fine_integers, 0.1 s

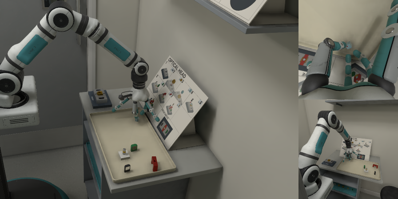R 626 -82 895, 2 -9 -100, 61 79 -6, 29, tips 0 -22 146, 113 -36 129, 13 18 146, -13 18 146, -112 -37 130. Base. Camera 163 -1301 1808, 33 78 -53, 94 -33 10
62649,-8246,89504,9920,29306,-1153,2878,0,-2220,14557,11302,-3635,12890,1332,1818,14600,-1297,1830,14570,-11178,-3655,13013,0,0,0

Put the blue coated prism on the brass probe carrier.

62678,-8267,89458,9921,29307,-1153,3096,0,-2384,14625,11337,-3634,12944,1390,1949,14647,-1318,1854,14586,-11288,-3692,12933,-1,20,0
